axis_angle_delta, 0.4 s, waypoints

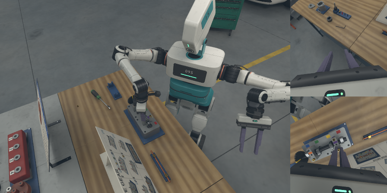R 485 -150 135, 0 0 -100, 93 38 0, 9. L 485 399 192, 54 19 -82, 21 -97 -10, 50. Base. Camera 1046 186 1025, -59 -33 -73, -44 90 -5

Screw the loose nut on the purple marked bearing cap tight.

right position: 0.0 -0.1 0.0; rotation: 0.00 0.00 -1.00 47.2; gripper: 0.0
left position: 0.0 0.0 0.0
base: 0.0 0.0 0.0
